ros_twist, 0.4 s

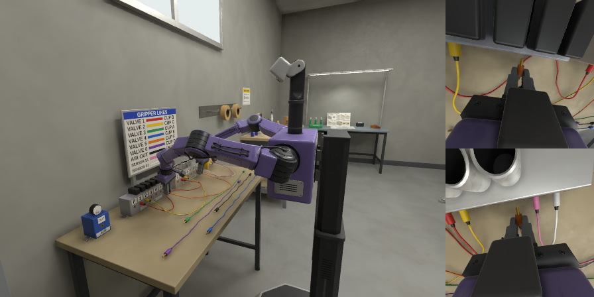R 670 -223 48, 27 0 -96, 1 -100 0, 12. L 668 122 51, 20 -20 -96, 1 -98 21, 12. Base. Camera -59 986 521, 41 -89 -22, -91 -41 -2

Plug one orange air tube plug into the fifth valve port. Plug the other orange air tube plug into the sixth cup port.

right_twist: {linear: {x: 0.042, y: -0.001, z: -0.003}, angular: {x: -0.01, y: -0.04, z: -0.01}}
right_gripper: {position: 0.000}
left_twist: {linear: {x: 0.042, y: -0.002, z: -0.003}, angular: {x: 0.00, y: -0.04, z: 0.02}}
left_gripper: {position: 0.000}
cmd_vel: {linear: {x: 0.000, y: 0.000}, angular: {z: 0.000}}
